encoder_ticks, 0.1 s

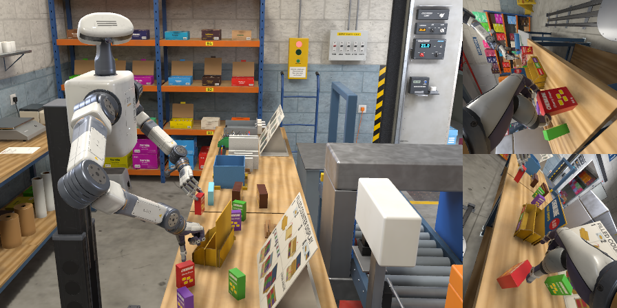R joints 25 72 -76 117 51 -12 -13, 355 -217 124, 16 9 -98, 45 88 15, 53, tips 15 1 126, 15 94 125, 6 44 74, -10 40 66, -21 39 60. L joints -32 65 -15 107 -49 27 17, 340 294 114, 70 -17 -69, 24 97 0, 34, tips 15 -12 124, 15 -78 126, 6 -44 63, -10 -41 57, -22 -41 51. Torso joints 913. Base. Camera 500 -1611 890, -1 96 -29, 100 1 1
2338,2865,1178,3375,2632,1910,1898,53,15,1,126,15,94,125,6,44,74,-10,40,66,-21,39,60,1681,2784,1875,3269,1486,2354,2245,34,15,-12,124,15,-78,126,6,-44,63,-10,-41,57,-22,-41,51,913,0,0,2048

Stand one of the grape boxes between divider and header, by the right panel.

2395,2886,1103,3368,2691,1963,1802,45,16,10,127,16,78,126,6,44,72,-10,40,64,-21,39,58,1708,2802,1842,3300,1467,2321,2284,19,15,-21,124,16,-68,124,6,-45,62,-11,-42,56,-21,-41,51,912,0,0,2048
